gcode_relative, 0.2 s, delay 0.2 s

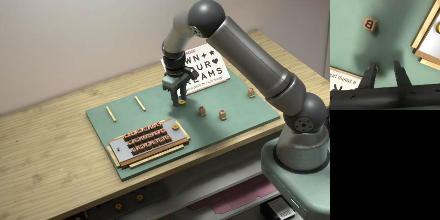R 227 -464 65, 0 0 -100, 89 46 0, 35. Base. Camera 726 836 1107, -25 -75 -61, -91 40 -12

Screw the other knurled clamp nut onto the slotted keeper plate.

G91 G1 X-5.0 Y-8.6 Z-1.2 A-0.4 B-0.1 C11.0 S35.5
